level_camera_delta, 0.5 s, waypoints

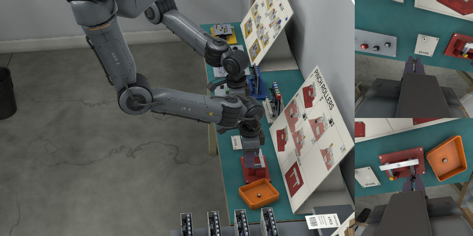R 165 1207 1349, 0 100 0, 4 0 -100, 12. L 141 1169 1563, 1 100 0, 4 0 -100, 8. Base. Camera 1271, -3 60 80, 100 6 0

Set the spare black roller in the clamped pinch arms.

R501510499499501500488 L500500500500500500492 B500500500
